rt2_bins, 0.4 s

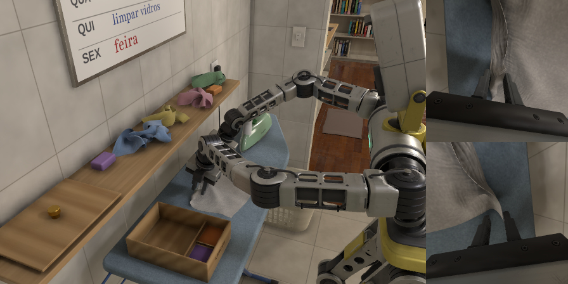R 632 -132 904, 41 10 -91, 91 -6 40, 26. L 617 42 905, 26 -11 -96, -95 12 -27, 26. Base. Camera 236 941 1653, 30 -81 -50, -94 -33 -2

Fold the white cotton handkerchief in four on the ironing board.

0 139 123 129 126 109 130 195 142 134 129 131 104 130 194 128 128 128
